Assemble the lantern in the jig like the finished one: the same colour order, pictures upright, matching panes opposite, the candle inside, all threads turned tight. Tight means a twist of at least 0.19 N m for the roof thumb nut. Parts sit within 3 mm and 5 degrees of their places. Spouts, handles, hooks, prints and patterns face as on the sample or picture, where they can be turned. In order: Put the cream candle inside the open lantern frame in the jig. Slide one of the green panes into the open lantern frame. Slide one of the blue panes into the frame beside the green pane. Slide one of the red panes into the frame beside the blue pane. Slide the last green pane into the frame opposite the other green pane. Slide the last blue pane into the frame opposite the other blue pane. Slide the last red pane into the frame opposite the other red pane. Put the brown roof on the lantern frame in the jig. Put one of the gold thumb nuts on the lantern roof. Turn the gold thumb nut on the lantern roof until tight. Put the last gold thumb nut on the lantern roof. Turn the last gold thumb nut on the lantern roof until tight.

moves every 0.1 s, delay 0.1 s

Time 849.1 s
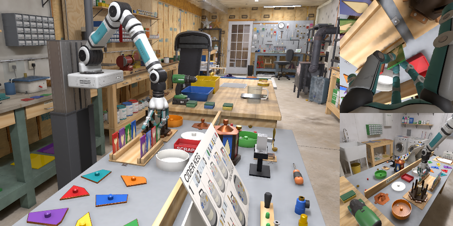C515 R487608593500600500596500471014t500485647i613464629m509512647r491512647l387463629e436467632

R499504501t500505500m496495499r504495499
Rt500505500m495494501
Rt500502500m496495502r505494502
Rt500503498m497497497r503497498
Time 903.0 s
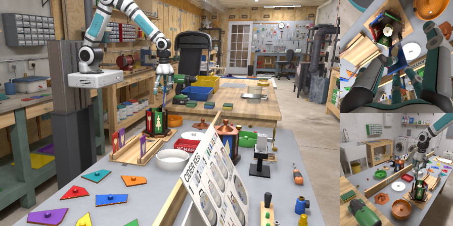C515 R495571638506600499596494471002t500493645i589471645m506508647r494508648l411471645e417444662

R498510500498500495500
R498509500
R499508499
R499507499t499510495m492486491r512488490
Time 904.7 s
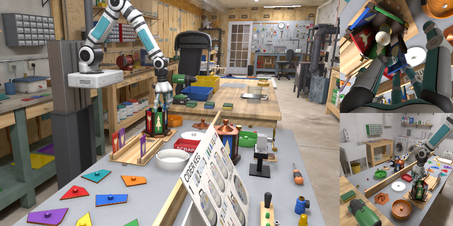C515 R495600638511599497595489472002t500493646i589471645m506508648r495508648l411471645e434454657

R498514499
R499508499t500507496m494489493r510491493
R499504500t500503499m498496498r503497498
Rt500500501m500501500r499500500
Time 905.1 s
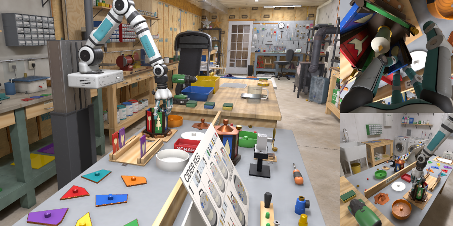C515 R495606638511599497595488472002t500493646i589471645m507508648r495508648l411471645e437457656

R498500500t500499500r499501500
Rm500501499
Rt500499499m500500499r500501499
Rt500497500i503499499m502502499r499502499l497499499
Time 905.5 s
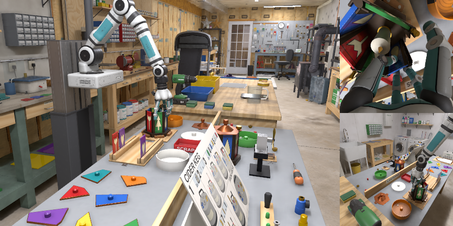C515 R495606638511599497595488472006t500492646i589471645m507510648r493510649l411471645e437457656

Rt500492500i510497495m503504499r497504499l490497495
Rt500492500i513496493r497504499l487496492
Rt500495500i513496492r498503499l487496492
R499498499i512496491m500501500l488496492
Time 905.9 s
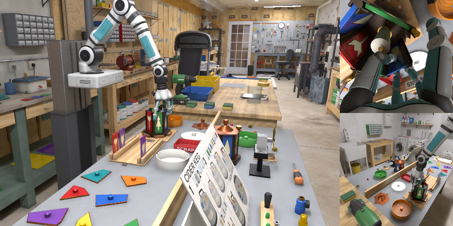C515 R495606638511599497595488472014t500485646i596469641m510512647r491512647l404468641e437457656

R499492499i510497492l491497494
R499485500i509497493l492498494
R499472500l494498495
R497462497
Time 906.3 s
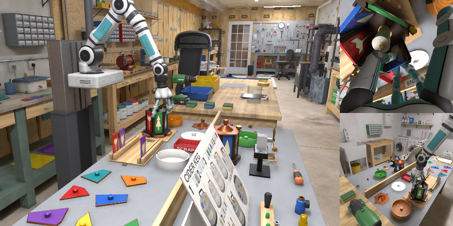C515 R495603638511599497595488472017t500483646i609464632m510513647r490514647l392464633e435455656

R488467483i501500499
R478480468500500501500r500499500
R472491459501500502500
R470496456
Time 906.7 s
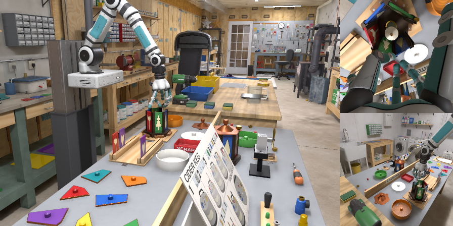C515 R490590631511599497595489472017t500483646i612464630m510513647r490514647l387463629e424448656

R469499455500500502500
R468499456500500502500
R469500456500501502500
R469500456500501502500
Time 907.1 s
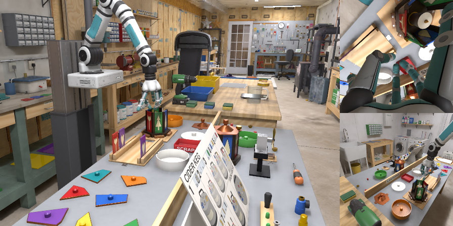C515 R476589609508600499596492472017t500483646i612464629m510513647r490513647l387463629e418448646

R469500455500500502500
R469500455500500502500
R469501456500500502500
R469502457499500502500
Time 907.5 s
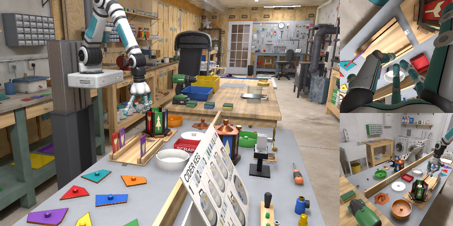C515 R464590592506600499596494471017t500483646i612464629m510513647r490513647l387463629e415449639

R469503457499501502500
R470502456500501502500
R469502457500500502500
R470502458500500502500
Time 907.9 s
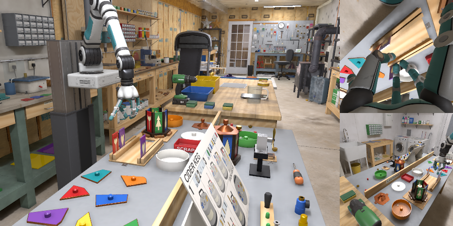C515 R450591570503600500596497471017t500483646i612464629m510513647r490513647l387463629e410454627

R475502465
R480502473500500502500
R487500483
R493499492
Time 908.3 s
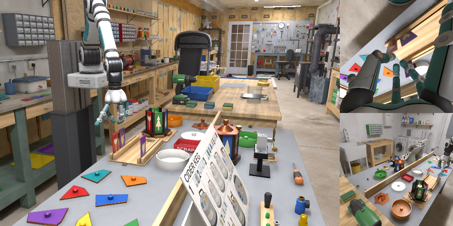C515 R440592556501600501596499471017t500483646i612464629m510513647r490513647l387463629e408458621

R497499498499500500500
hold
R500499501
hold
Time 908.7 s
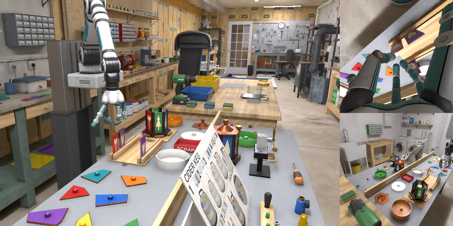C515 R439592554501600500596499471017t500483646i612464629m510513647r490513647l387463629e407458619

hold
hold
R499499502
R500499503
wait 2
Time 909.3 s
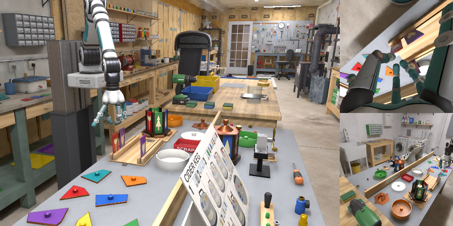C515 R439592554501600500596499471017t500483646i612464629m510513647r490513647l387463629e407458620

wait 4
R499505501
R499513501
R499524501
R499530500500501500500
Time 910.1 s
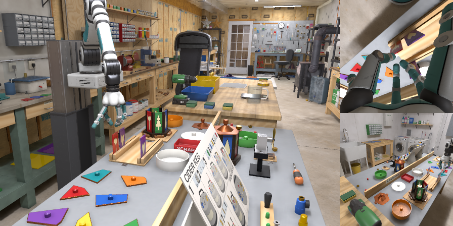C515 R439595554500600500596500471017t500483646i612464629m510513647r490513647l387463629e408460618

R499528501
R499521501t500501500m499498500r501499500
R499512501t500504500m497495500r503496500
R499507501t500504500
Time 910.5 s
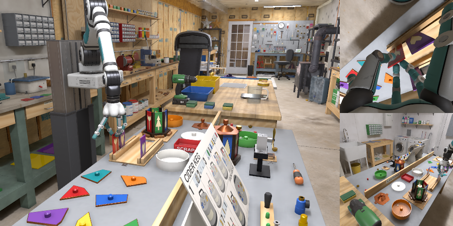C515 R439607554500600501595500470017t500484646i612464629m510513647r490513647l387463629e411466613

R500504501t500504501m496495500r503496500
R500503501t500504500m496495499r503495499
Rt500505500m495494501r504495500
R499500501t500506499m495494501r505495501
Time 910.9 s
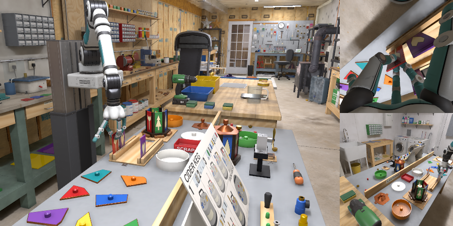C515 R439610554500600500595500470006t500488647i612464629m507508648r493509647l387463629e411468611

Rt500501499m497497500r505495501
Rt500505496i499500501m495494493r505496495l501501501
R499499501t500510493i496501504m492490490r507492491l504502503
R499497501t500514492i494502505m490489489r509490489l507502506
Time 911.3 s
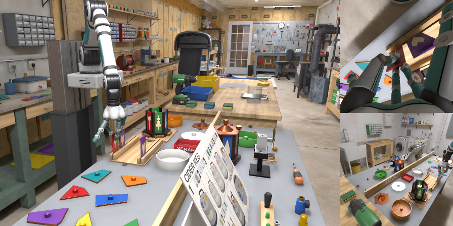C515 R439610554500600500595500470002t500490647i612464629m506506649r494506649l388464630e411468611

R499492501i494502505l506502505
R499483501i494502505m491488491l506502505
R499473501i494502505l506502505
R499461501i494502504l506502504
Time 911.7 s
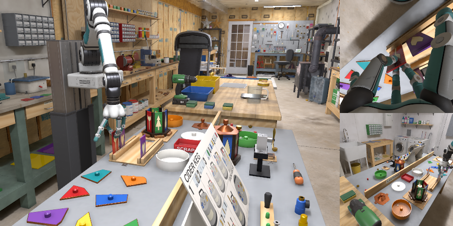C515 R439607554500600500595500470001t500492646i606465635m506506648r494507647l394466635e410466613

R500452501i494502504l506502504
R500448501i494502504l506502504
R500448502500499500500i493502504l507502504
R504449509500496500500
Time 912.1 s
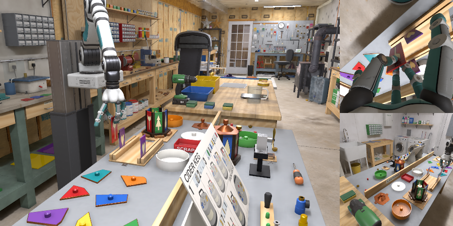C515 R439588554501600500595499470001t500492646i599468640m506506648r494507647l401468640e406456622

R509453518500492500500i494502503
R515463528500488500500i495502503l504501502
R519473536500487501500
R522485542500486501500
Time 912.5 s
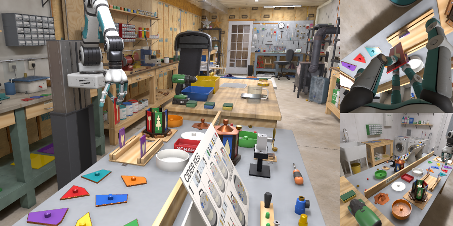C515 R443568561501600500598499481001t500492646i592470644m506506648r494507647l407470643e403447635

R524494545501486500500i498501501l503501501
R525498545501486499500
R525499545500486499500
R524499546500486500500
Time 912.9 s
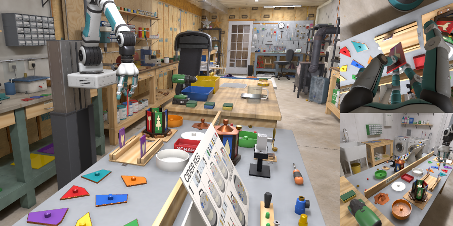C515 R455564583500600499600500505001t500492646i589471645m506506648r494507647l411471645e403442649

R524499546501487500500
R525499545501487500500
R525500545501486500500
R524500544501486499500
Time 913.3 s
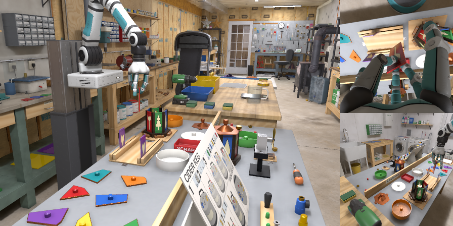C515 R464564601500600499597501523001t500492646i589471645m506506648r494507647l411471645e403440654

R524500545501487499500
R524499545500487499500
R524499545500487500500t500511493r510490491
R524499545501487500500
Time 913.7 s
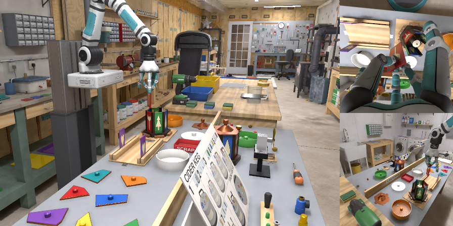C515 R475565621500600499591500542001t500492646i589471645m506506648r494507647l411471645e405440660

R524500544501486500500
R524500543501486499500
R522500540501488499500
R517502532501491500500
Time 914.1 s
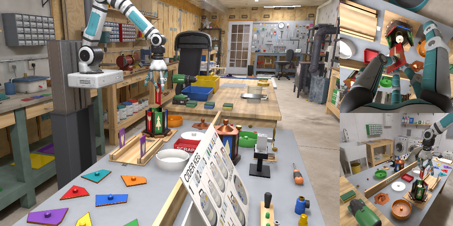C515 R488565643500600499578500562001t500492646i589471645m506506648r494507647l411471645e410441666

R511504522501493500500
R505506511
R501505503500499499500
hold
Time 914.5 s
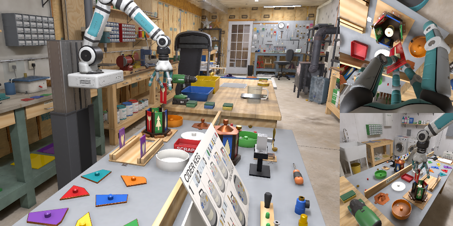C515 R492567651499600500573500568001t500492646i589471645m506506648r494507647l411471645e413442667

R498500499
hold
hold
hold
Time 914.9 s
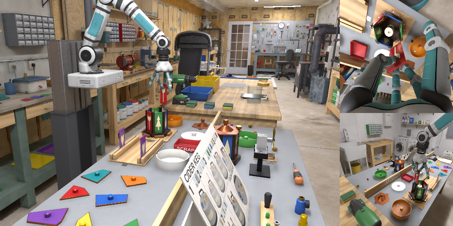C515 R492568651500600500573500569001t500492646i589471645m506506648r494507647l411471645e414442667

hold
R498499498
hold
hold
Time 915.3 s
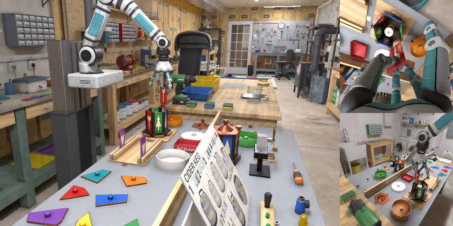C515 R492568651500600500573500568001t500492646i589471645m506506648r494507647l411471645e414442667

hold
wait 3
R499504499501501500500
R499509499502502500500t500510494m490488491r510489491
R499511499503502499500
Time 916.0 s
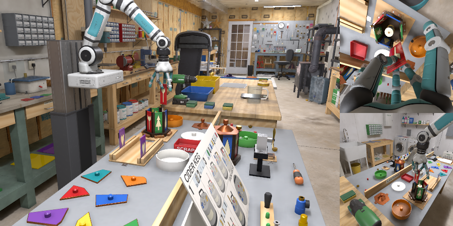C515 R492570651500600501574500568001t500492646i589471645m506506648r494507647l411471645e415443666

R498510499502502499500
R498510499
R499509500
R499507500
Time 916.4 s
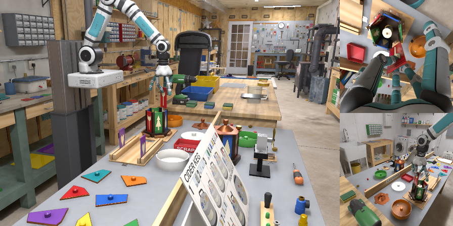C515 R492574651501600503575498566001t500492646i589471645m506506648r494507647l411471645e417443665

R498505499
R498503499
hold
hold
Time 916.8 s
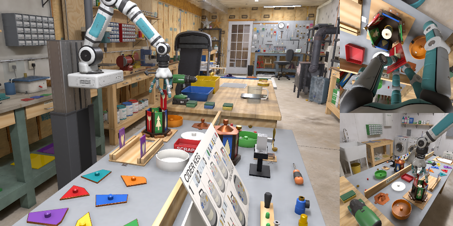C515 R492577651501600503575498566001t500492646i589471645m506506648r494507647l411471645e419444665

hold
R499505499
R499513499
R499525499
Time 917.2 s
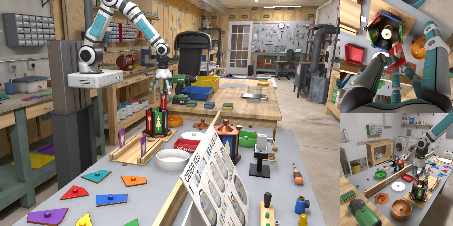C515 R492579651501600503575498566001t500492646i589471645m506506648r494507647l411471645e420445665

R499535500
R499541500
R498540499
R498532499
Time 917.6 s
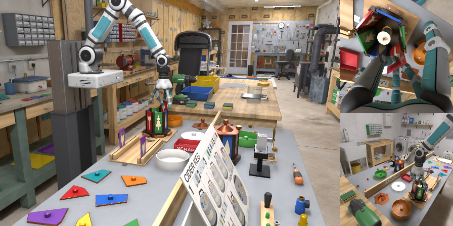C515 R492595651500600503575498566001t500492646i589471645m506506648r494507647l411471645e430450663

R498523499
R498515500
R498509500t500507496m492491493r508492493
R499504499t500502499m497497498r503497498
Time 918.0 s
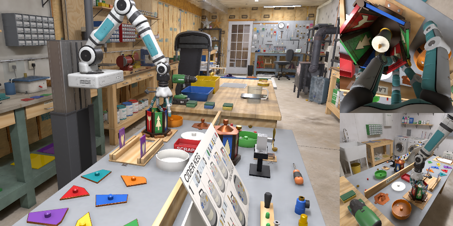C515 R492605651501600503575498566001t500492646i589471645m506506648r494507647l411471645e438457661

R499501499t500499500m500501500r499500500
hold
Rt500499500m500501500r500501500
Rm501501499r500501499
Rt500497499m502502499r499502499
Rt500492500i508497496m504506499r497505499l492497496
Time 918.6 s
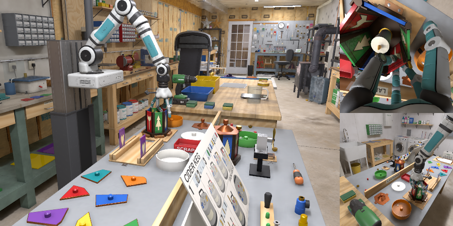C515 R492606651501600503575498566006t500490646i589471645m507508648r493509648l411471645e438457661

Ri513496492m503505499l487496492
Rt500496501i516494489l487496492
R499498499i515495489r499502500l487496491
R499495499m500501500l490497493
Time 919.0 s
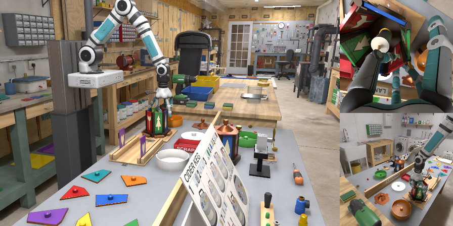C515 R492606651501600503575498566017t500482646i600468639m510513647r490513647l401468639e438457661

R499490500t500501500i507498495
R498483500i505499496l494498496
R498477500l495498496
R499477499l496499497
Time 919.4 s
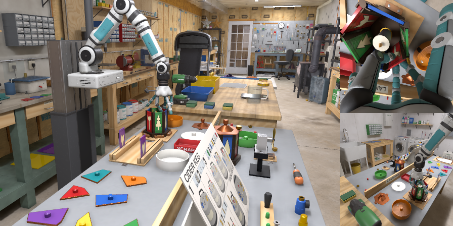C515 R492602651501600503575498566018t500483646i612464630m510514647r490514647l391464632e435455661

R500481499i502499498
R499488499
R499493499i502499498
hold
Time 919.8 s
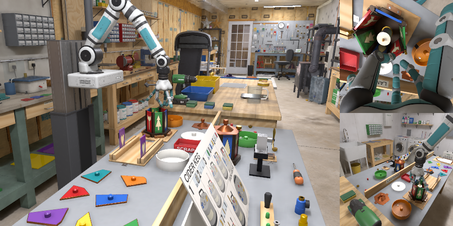C515 R492593651501600503575498566018t500484646i613464629m510514647r490514647l387463629e430451662

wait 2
Rt500496501i498500501m502503501r498503501l501500501
Rt500479506i492502506m512517506r488517506l508502506
Rt500456506i483505512m527538506r473538506l517506512
Rt500442502i478508514m537551500r463551500l523508515
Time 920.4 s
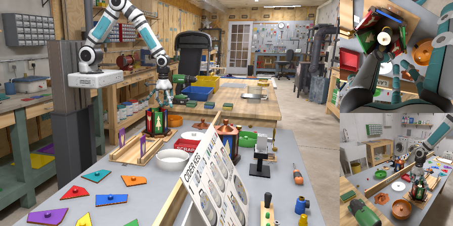C515 R492593651501600503575498566027t500478648i610464631m513517648r487517648l389464631e430451662

Rt500447495i480507512m533545494r467545494l520507511
Rt500466493r479529493l513504507
Rt500483495
Rt500494498
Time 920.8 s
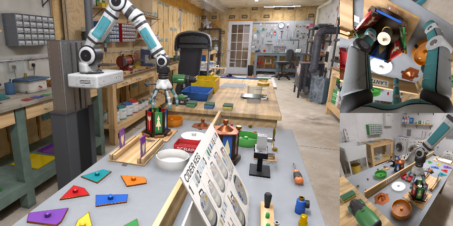C515 R492593651501600503575498566153t500416649i588471645m550568649r450568648l412472645e430451662

hold
hold
R501493501t500509500i496501500m498497500r502497500l504501500
R506488503t500512500i493502500m495494500r504494500l507502500
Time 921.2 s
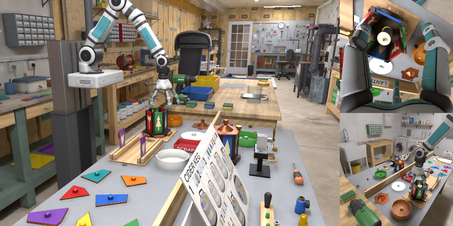C515 R492593651501600503575498566158t500410647i586472646m553572646r447573647l414472647e430451662

R519490509t500512500i490503500m494492500r506492500l509503500
R533495516t500508500i490503500m494491500r506492500l510503500
R543498521500499500500t500506500i490503500m494491500r506492500l510503500
R546499522t500505500i490503500m493491500r506492500l511504500
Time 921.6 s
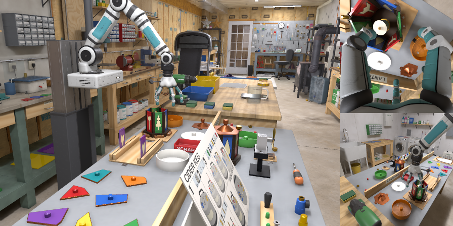C515 R503589656501600503575498566139t500424647i575476647m546563647r454563647l425476647e435454666

R546501523500499500500t500504500i489504500m493491500r506492500l511504500
R546504523t500505500i489504500m493491500r506492500l511504500
R545508522t500506500i489504500m493491500r506492500l511503500
R545512522499500499500t500507500i489504500m493490500r506491500l511503500
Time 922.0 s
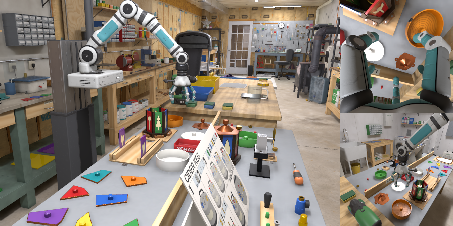C515 R522591666500600502574499567121t500429647i564479647m539553647r460555647l437480647e444462669

R544517521t500508500i489504500m493490500r506491500l511503500
R542521521500499499500t500508500i489503500m493490500r507491500l511504500
R541523520500499499500t500509500i489503500m493490500r507491500l511504500
R539523519t500508500i488503500m493490500r507491500l511504500
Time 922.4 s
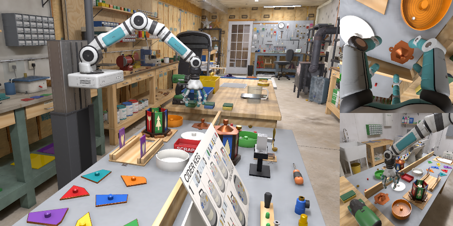C515 R544599677499600501574500568095t500439647i550484647m530541647r468544647l451484647e460483675

R533519516t500509500i488504500m493490500r507490500l512504500
R525514512500499499500t500510500i488504500m493490500r507490500l512504500
R516508507t500511500i489504500m493490500r507490500l512504500
R508504504t500511500i489504500m494491500r507490500l511504500
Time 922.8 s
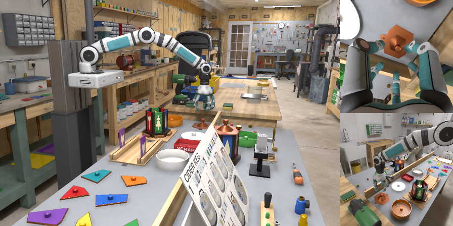C515 R557607683499600501573500568072t500449647i538488647m523531647r475534647l462488647e466497677

Rt500511500i495502500m497496500l506502500
R499499500500500500500t500511500i495502500m497497500r504495500l505501500
Rt500511500r503496500
Rt500502499i496501499m497497499r503496499l504501499
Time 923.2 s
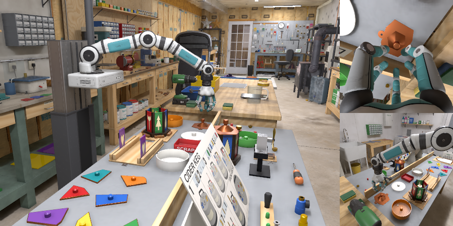C515 R559608684500600501573500568050t500463647i529491647m518524647r482525647l472491647e467501678

R499499499t500506497i490503496m495492496r506491496l509503496
Rt500503500i499500500m500500499r500500499l500500499
Rt500503500i498501499m499498499r502498499l502501499
Rt500505498i494502497m496495497r504495497l506502497
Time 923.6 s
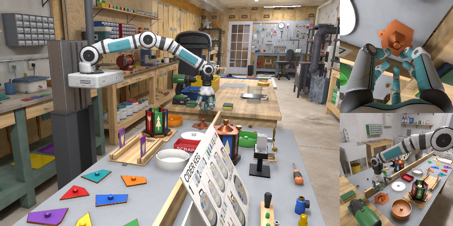C515 R559608684500600501573500568035t500470645i522493645m514519645r486519645l478493645e467501678

Rt500500501i503499501m502503501r498502501l497499501
Rt500501500i501500501m501501501r500501501l499500501
Rt500504499i497501499m498497499r502497499l503501499
Rt500500501i504499501m502503501r498503501l496499501
